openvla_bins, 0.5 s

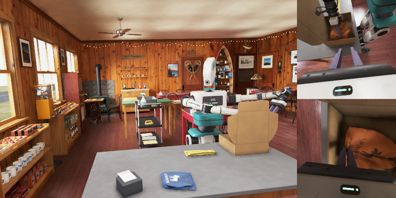R 885 364 1686, 32 93 16, -94 34 -8, 6. L 1073 155 1740, -58 81 3, -13 -12 98, 35. Base. Camera 672, -4 -99 -13

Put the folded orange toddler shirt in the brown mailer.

139 134 130 129 128 125 0 128 128 128 128 128 128 69 128 128 128
